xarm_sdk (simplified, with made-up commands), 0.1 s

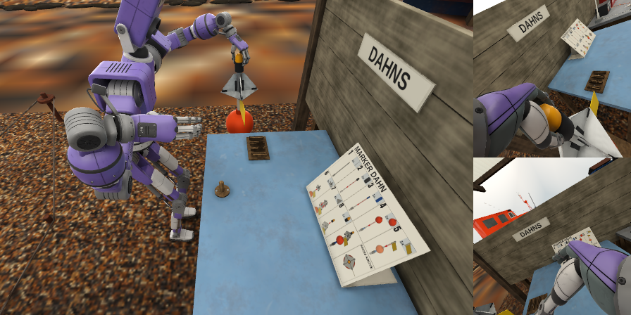R 262 -403 1290, 27 84 -47, 95 -31 0, 96, tips 15 -12 123, 21 106 124, 4 106 125, -13 107 122. L 461 357 1121, 0 0 -100, -84 54 0, 42, tips 15 -16 124, 24 -74 125, 6 -73 125, -10 -44 56. Base. Camera 408 -927 1658, 1 71 -71, 100 -3 -2
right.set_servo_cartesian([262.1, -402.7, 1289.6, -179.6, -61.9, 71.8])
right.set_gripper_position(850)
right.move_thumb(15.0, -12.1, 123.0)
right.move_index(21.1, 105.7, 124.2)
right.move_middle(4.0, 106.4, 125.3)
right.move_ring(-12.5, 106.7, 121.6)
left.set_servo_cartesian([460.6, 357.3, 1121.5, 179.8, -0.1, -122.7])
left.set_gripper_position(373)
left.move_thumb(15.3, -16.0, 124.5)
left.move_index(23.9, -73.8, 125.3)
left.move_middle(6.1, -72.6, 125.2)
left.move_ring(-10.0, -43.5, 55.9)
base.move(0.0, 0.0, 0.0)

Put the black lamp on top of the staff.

right.set_servo_cartesian([262.3, -402.1, 1290.0, -179.6, -61.9, 71.8])
right.move_thumb(14.9, -12.0, 123.1)
right.move_index(21.1, 105.6, 124.3)
right.move_ring(-12.6, 106.7, 121.6)
left.set_servo_cartesian([462.1, 357.2, 1119.5, 180.3, 0.0, -149.2])
left.set_gripper_position(240)
left.move_thumb(15.3, -35.6, 121.4)
left.move_index(22.2, -62.1, 123.3)
left.move_middle(6.1, -64.9, 123.7)
left.move_ring(-9.9, -43.6, 56.0)
